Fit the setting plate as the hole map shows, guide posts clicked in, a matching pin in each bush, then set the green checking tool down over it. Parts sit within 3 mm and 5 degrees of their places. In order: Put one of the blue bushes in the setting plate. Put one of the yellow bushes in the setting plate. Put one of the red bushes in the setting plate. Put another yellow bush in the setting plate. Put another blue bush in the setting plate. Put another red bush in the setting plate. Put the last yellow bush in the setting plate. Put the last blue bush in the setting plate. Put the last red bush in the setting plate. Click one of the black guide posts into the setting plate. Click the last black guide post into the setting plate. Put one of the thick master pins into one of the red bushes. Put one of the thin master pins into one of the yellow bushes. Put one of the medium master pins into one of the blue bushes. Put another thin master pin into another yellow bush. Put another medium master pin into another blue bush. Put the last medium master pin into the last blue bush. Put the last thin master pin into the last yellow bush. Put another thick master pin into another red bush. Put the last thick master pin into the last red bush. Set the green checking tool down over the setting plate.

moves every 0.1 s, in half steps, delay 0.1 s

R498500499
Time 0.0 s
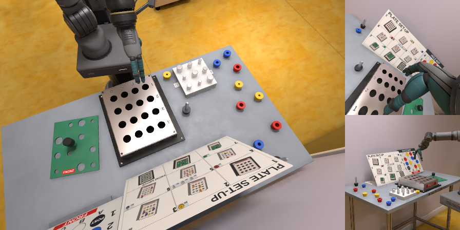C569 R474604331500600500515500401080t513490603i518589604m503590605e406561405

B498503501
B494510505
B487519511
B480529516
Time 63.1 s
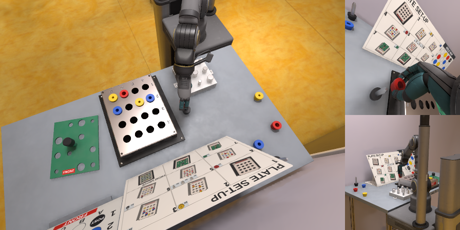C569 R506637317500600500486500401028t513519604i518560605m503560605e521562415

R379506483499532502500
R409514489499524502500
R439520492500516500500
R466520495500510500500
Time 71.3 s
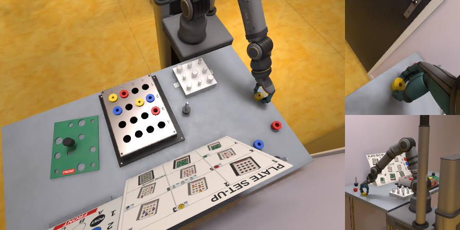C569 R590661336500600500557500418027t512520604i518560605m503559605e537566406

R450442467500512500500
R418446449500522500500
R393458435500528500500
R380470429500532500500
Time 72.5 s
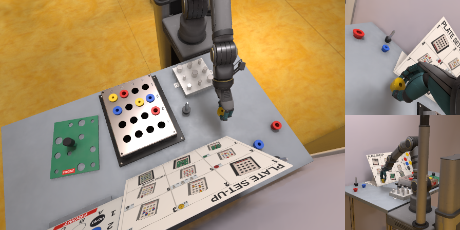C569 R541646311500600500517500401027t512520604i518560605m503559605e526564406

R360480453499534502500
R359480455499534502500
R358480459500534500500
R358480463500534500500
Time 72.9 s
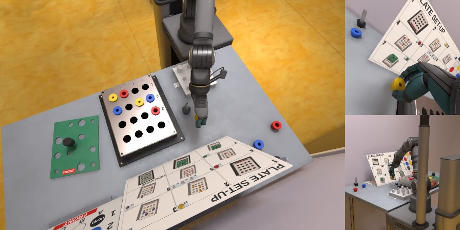C569 R520643304500600500498500400027t512520604i518560605m503559605e523566403

R357480467500534500500
R356480471499534502500
R359480474499534502500
R368484479499530502500
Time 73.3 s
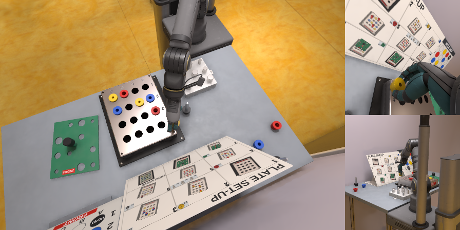C569 R497640299500600500479500402027t512520604i518560605m503559605e519568397

R387492484500526500500
R413502488498520499500
R444514492500514500500
R468516496
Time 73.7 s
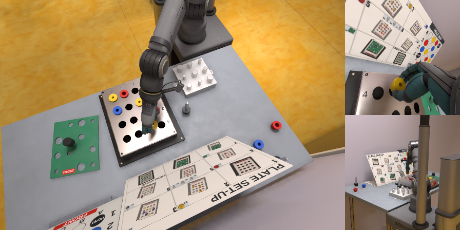C569 R480639296500600500466501406027t512520604i518560605m503559605e515572392

R486512497
hold
hold
hold
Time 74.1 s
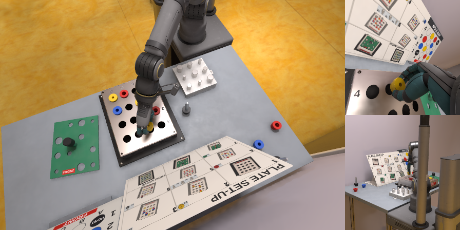C569 R477641296500600500464500407027t512520604i518560605m503559605e514573391

R500500500
hold
R500500500
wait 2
R502510501
R502522501
R502528501
R502526501
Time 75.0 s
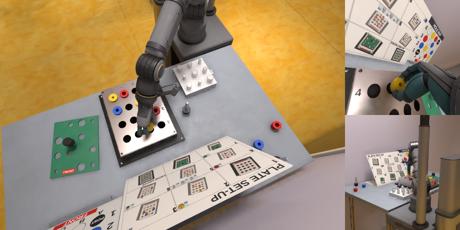C569 R477643296500600501464501407027t512520604i518560605m503559605e514573390

R500522500
R500518500
R500514500
hold
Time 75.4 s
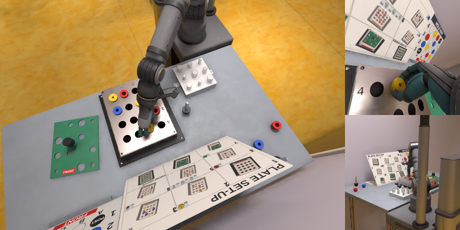C569 R477646296500600500464500407027t512520604i518560605m503559605e514574390

hold
Rt500509499
hold
hold
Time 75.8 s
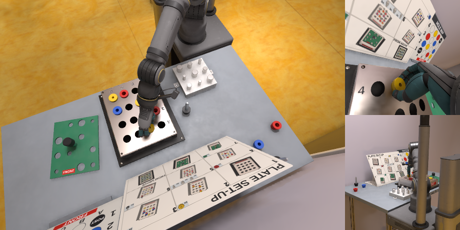C569 R477647296500600500464500407027t512520604i518560605m503559605e513574389

hold
R500504500
R500508500t500507498i500495499
R500510500t500502500i500498500m500499500
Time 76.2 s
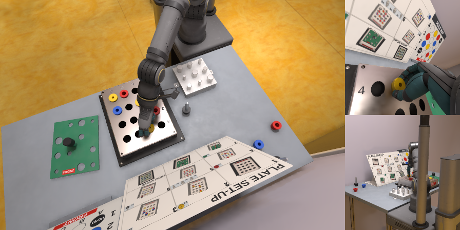C569 R477647296500600500464500407027t512520605i518560605m503559605e513574389

Rt500499500i500501500m500501500
R500504500t500499500i500501500m500502500
Rt500498500i500502500m500502500
Rt500498500i500502500m500503500
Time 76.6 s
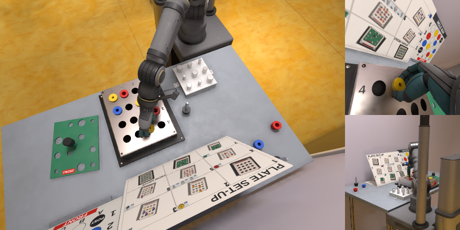C569 R477648296500600500464500407030t512518605i518561605m503561605e513574389

Rt500494500i500506500m500506500
Rt501493500
Rt501495500
hold
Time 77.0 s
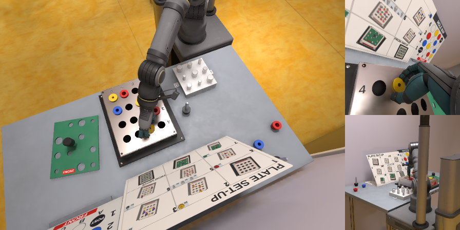C569 R477648296500600500464500407041t512512605i518567605m503566605e513574389

R501490498
R503472499
R523458501500496500500t500499500i499501500m501502500
R555452506498490499500
R593462512500482500500
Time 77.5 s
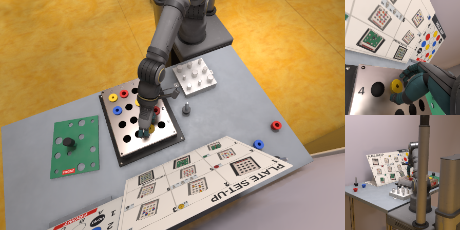C569 R478645296500600500464500407044t512511605i518568605m503567605e514574390

R623478518500478500500
R637496525500474500500
R645506527500472500500
R646510530500472500500
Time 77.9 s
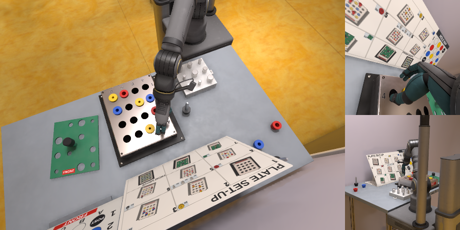C569 R494641298500600500474500403045t512510605i517568605m504569605e519569396

R646510530500472500500
R647510528500472500500
R646510523503472499500
R646510517503472499500
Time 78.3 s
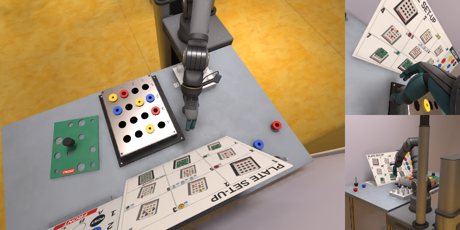C569 R517643303500600499489499401045t512510605i517568605m504569605e524566402

R647510509503472499500
R649510497500472500500
R647510483500472500500
R644510468500472500500
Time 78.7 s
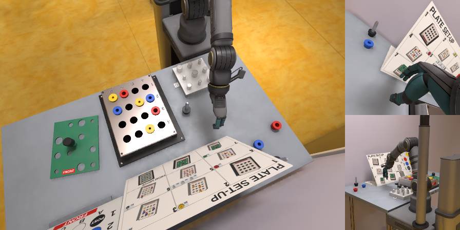C569 R540644304500600500504500400045t512510605i517568605m504569605e529566402

R640510454500472500500
R632510439501472498500
R624510425499474497500
R606512421499476497500
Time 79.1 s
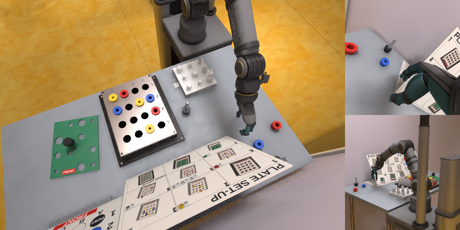C569 R562646298499600501519501402045t512510605i517568605m504569605e535572394

R584516425498482499500
R560522440498486499500
R535526459
R518524477
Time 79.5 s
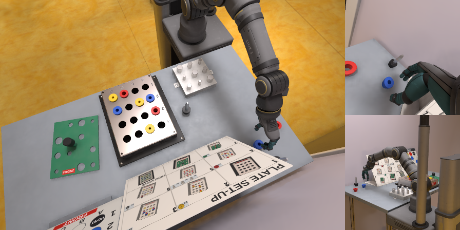C569 R577648286499600501530501405045t512510605i517568605m504569605e540583382

hold
hold
hold
hold
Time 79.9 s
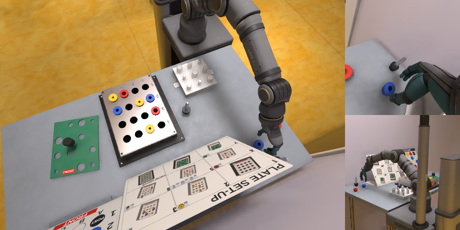C569 R580651284500600500532500405045t512510605i517568605m504569605e542587379

hold
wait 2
R502514501
R502530501
R504546501
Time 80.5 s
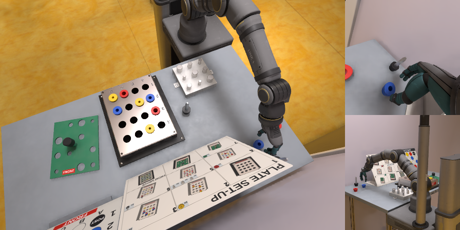C569 R580652284500600500532500405045t512510605i517568605m504569605e542587379

R502550501t500503500i500497500m500498500
R500546500t500508500i500492500m500492500
R498536499t500512500i500488500m500489500
R497522501t500505500i500495500m500494501
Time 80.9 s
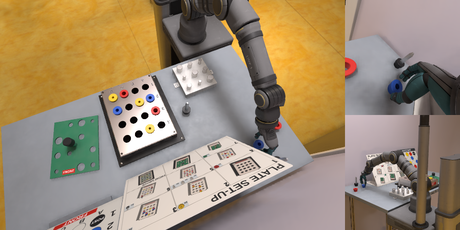C569 R580660284500600500532500405036t512515605i517563605m504564605e543589378

Rt501505499i500497500m499500500
Rt501508498i500496499m500500499
Rt501509498i500495499m500499499
Rt500510498i500492498m500496499
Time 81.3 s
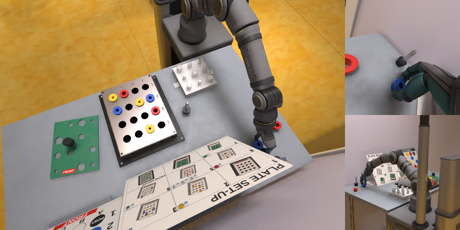C569 R580661284500600500532500405028t513520604i518560605m504561605e543590377

Rt500509498
R500490500
R497472501t501509498
R486452516500502500500
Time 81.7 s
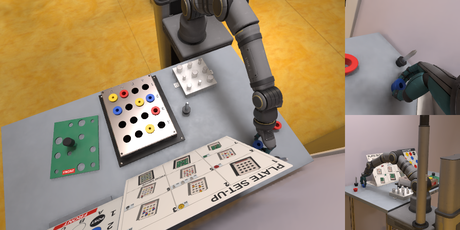C569 R580661284500600500532500405027t512520604i518559605m503560605e543590377

R467438544500508500500
R441440571500514500500
R422450590500518500500
R403460594502522501500
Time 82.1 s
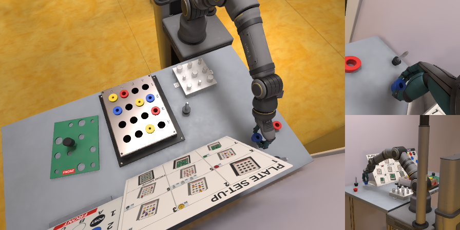C569 R575652291500600499528499404027t512520604i518559605m503560605e541582383

R391468592502524501500
R382470583502526501500
R372472573502526501500
R367472559502528501500
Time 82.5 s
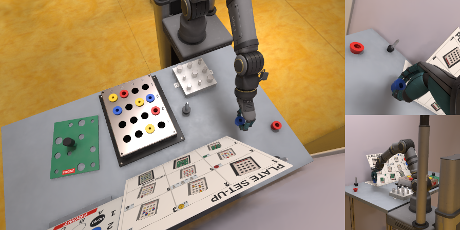C569 R558647305500600499515499401027t512520604i518559605m503560605e535569398

R361472544502528501500
R359472531502530501500
R356472520502530501500
R356474509502528501500
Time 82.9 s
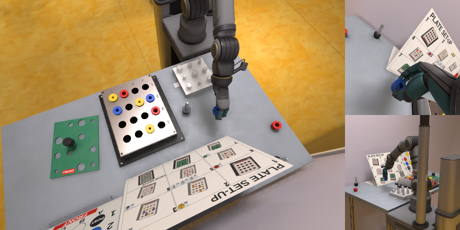C569 R537643312500600500500500400027t512520604i518559605m503560605e528564409

R355478498502528501500
R353484491500528500500
R353488485500528500500
R353492481500528500500
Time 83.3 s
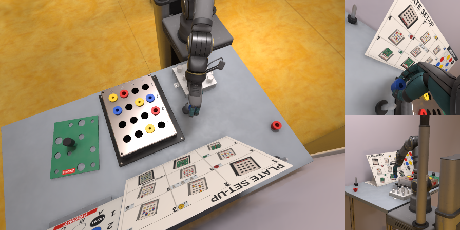C569 R515639312500600500485500401027t512520604i518559605m503560605e524563411

R354492477500528500500
R355494475500528500500
R355494475499528502500
R356494475499528502500
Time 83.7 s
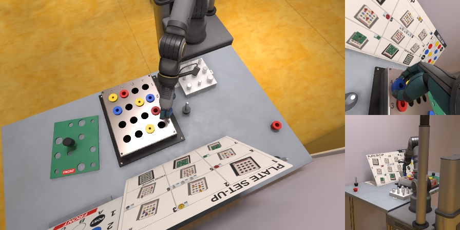C569 R492638309501600500470500405027t512520604i518559605m503560605e521565405

R360494479499526502500
R370498484500524500500
R388504488500522500500
R416512493499516502500
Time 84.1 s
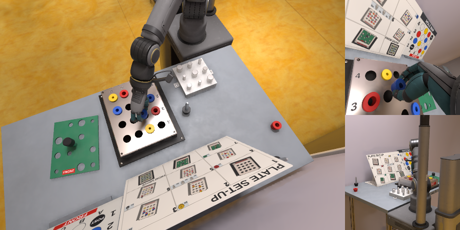C569 R470638306500600500457501410027t512520604i518559605m503560605e516569397

R446518497499512502500
R471518499
hold
hold
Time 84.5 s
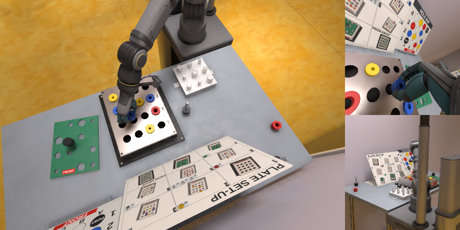C569 R461640305500600500451500413027t512520604i518559605m503560605e512572393

R498502499
hold
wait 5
R504510499
R507522498
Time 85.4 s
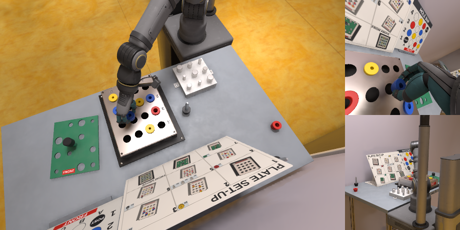C569 R461641305500600500451500413027t512520604i518559605m503560605e512572393

R509528497
R507526498
R505522497
R503520499
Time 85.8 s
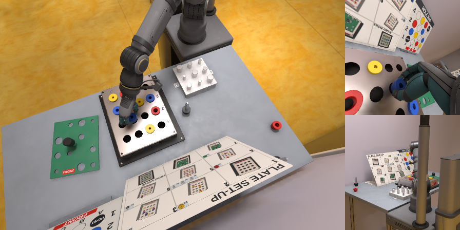C569 R462645305500600500451500413027t512520604i518559605m503560605e512573392

R500514500
hold
hold
hold
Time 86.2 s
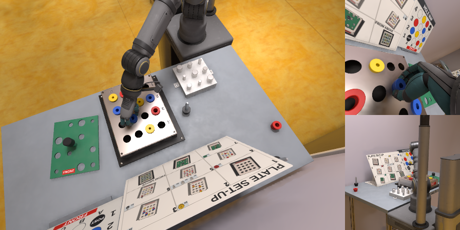C569 R462647305500600500451500413027t512520604i518559605m503560605e512573391

hold
R500504500
R500508500t501507499i499495499
Rt500502500i500498500m500499500
R500506500t500499500i500501500m500501500
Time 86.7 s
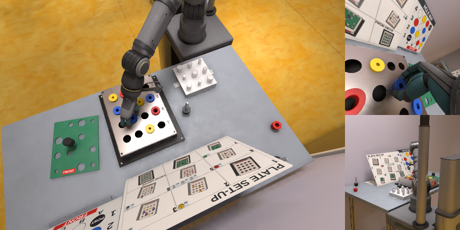C569 R462648305500600500451500413027t512520604i518559605m503560605e512573391

Rt500499500i500501500m500502500
Rt500498500i500502500m500502500
Rt500498500i500502500m500503500
Rt500494500i500506500m500506500
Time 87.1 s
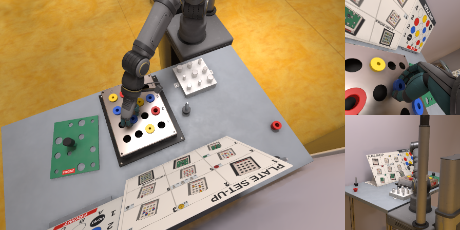C569 R462648305500600500451500413031t512518604i518561605m503563605e512573391

R501500498t500494500m500504500
hold
Ri500502500m500501500
R502490501
R502472501
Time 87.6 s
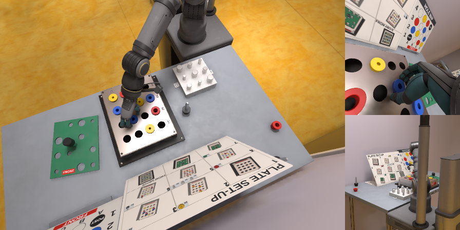C569 R462648305500600500451500413042t512512604i518567605m503567605e512573391

R525456500500494500500t500498500i500502500m500501500
R561452499500486500500
R602462498500478500500i500501500
R630480497500472500500
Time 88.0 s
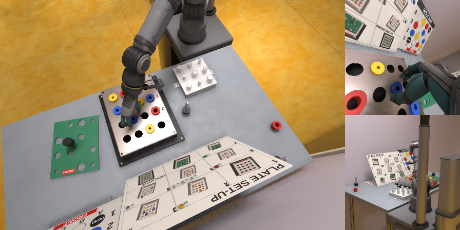C569 R465643305500600500453500412045t512511604i518568605m503568605e513572393

R646494498500470500500
R652504498501468498500
R654506499501466498500
R654508499501466498500
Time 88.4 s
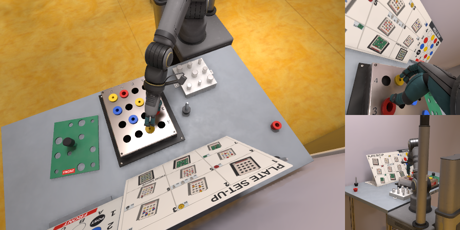C569 R486641305499600500467499405045t512510604i518568605m503568605e519568399

R654508499500466500500
R655508497500466500500
R654508499500466500500
R654508499501466498500
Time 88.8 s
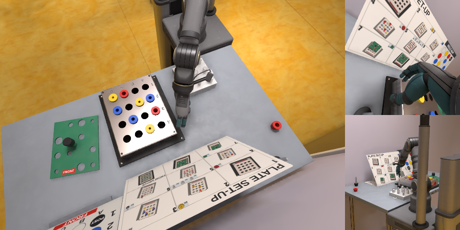C569 R510642304500600500485500401045t512510604i518568605m503568605e524566402

R654508499501466498500
R654508499500466500500
R654508499500468500500
R654510499500468500500
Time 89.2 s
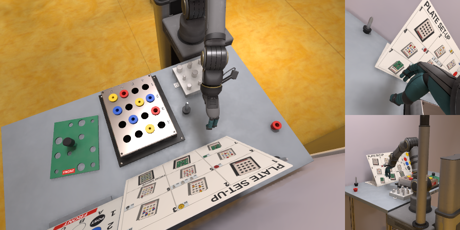C569 R534643304500600500504500400045t512510604i518568605m503568605e528566402

R654510499501468498500
R652510498501466498500
R652508498501466498500
R652508498500466500500
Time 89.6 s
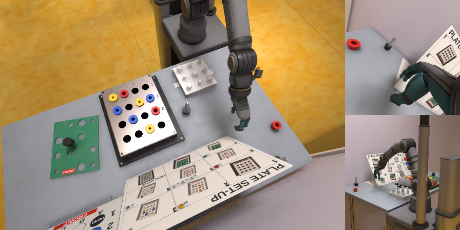C569 R558645303500600500521500402045t512510604i518568605m503568605e534568399

R652508498500466500500
R652508498500466500500
R640510498500470500500
R621514498499474497500
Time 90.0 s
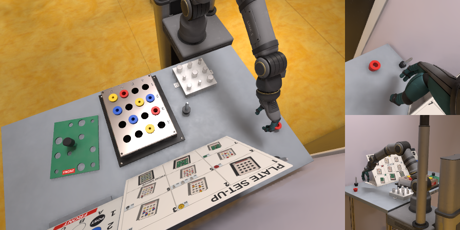C569 R585646303499600500541501409045t512510604i518568605m503568605e542575392

R591520499499480497500
R559526501
R532524500
R515516501500496500500
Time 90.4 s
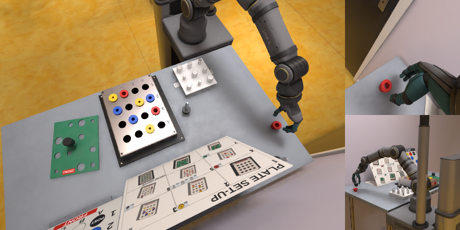C569 R599649302500600500550500413045t512510604i518568605m503568605e546579389

hold
hold
hold
hold
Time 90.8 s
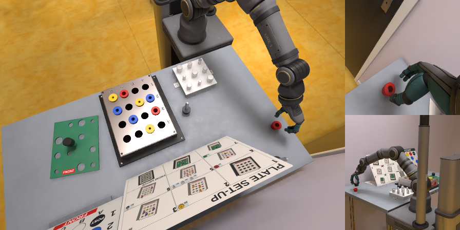C569 R601651302500600500551500414045t512510604i518568605m503568605e547581388

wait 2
R500514500
R501530503
R501546503
R499550502t501503500i500497500m500497500
R500546500t501509500i500492500m500492500
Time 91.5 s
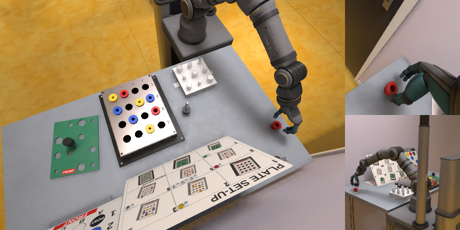C569 R601655303500600500551500414045t512510604i518568605m503568605e548582387

R500536500t500512500i500488500m500488500
R500522500t500503500i500498500m500499500
Rt500507499i500496499m500499500
Rt501510498i500495499m500499499
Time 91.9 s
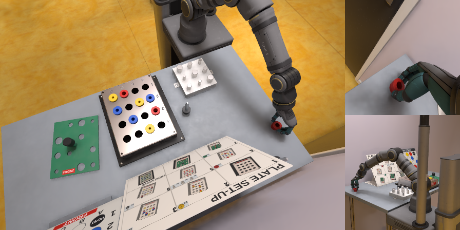C569 R601661303500600500551500414029t512518605i518560606m503560605e549583386

hold
R498500499t501506499
hold
R498490499
R496470501500502500500
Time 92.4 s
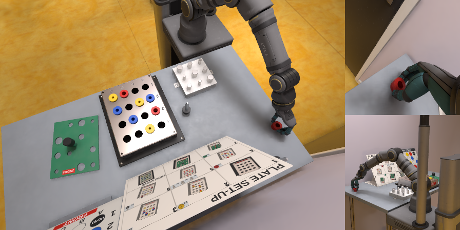C569 R601662303500600500551500414028t513520604i518561605m503560605e549584386

R474452502500506500500
R437442506500514500500
R398448510500520500500
R370458512500526500500
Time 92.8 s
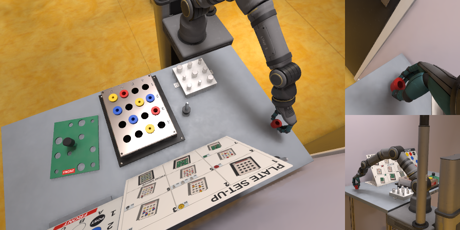C569 R597655303500600500548500412028t513520604i518560605m503560605e547580388

R355470511500528500500
R352478508500530500500t500507499i499494499m501498500
R351480505500532500500t501508498i499493498
R349482503502532501500t501509498m500497500
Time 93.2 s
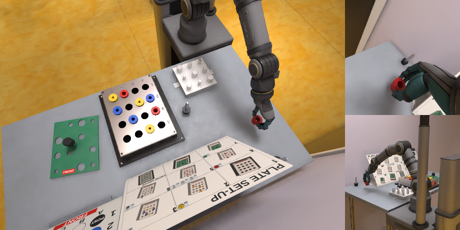C569 R575650305500600499534499406028t513520604i518560605m503560605e539572395

R348482500502532501500t501510498i500492499
R349482498502530501500m500497499
R348480496500530500500
R349480492500532500500
